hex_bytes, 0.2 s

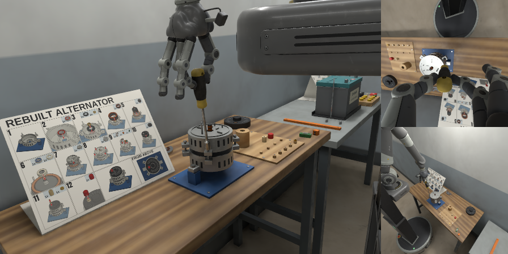R 13 115 733, 8 99 10, -71 13 -69, 25, tips 0 -25 175, 30 95 176, 0 23 177, -30 95 176. Base. Camera 433, -2 31 95, 100 7 0

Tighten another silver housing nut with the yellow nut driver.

7EB72B80D6F57F8800EEB800800800800800800800800800800800800800800800
